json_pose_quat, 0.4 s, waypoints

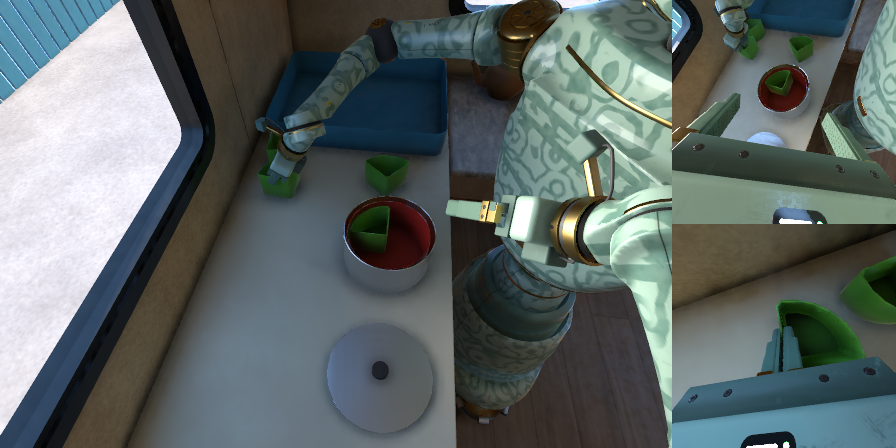R 574 -404 80, 41 -27 -87, -57 -82 -1, 2. L 339 53 355, 7 -74 -67, -89 26 -38, 110. Base. Camera 635 270 756, -19 -57 -80, -93 36 -3
{"right": {"position": [0.574, -0.404, 0.080], "rotation": [0.071, 0.922, -0.289, 0.246], "gripper": 0.002}, "left": {"position": [0.339, 0.053, 0.355], "rotation": [0.185, 0.489, -0.772, 0.360], "gripper": 0.110}, "base": [0.000, 0.000, 0.000]}

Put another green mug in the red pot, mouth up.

{"right": {"position": [0.571, -0.397, 0.129], "rotation": [0.065, 0.935, -0.247, 0.248], "gripper": 0.000}, "left": {"position": [0.339, 0.054, 0.355]}}
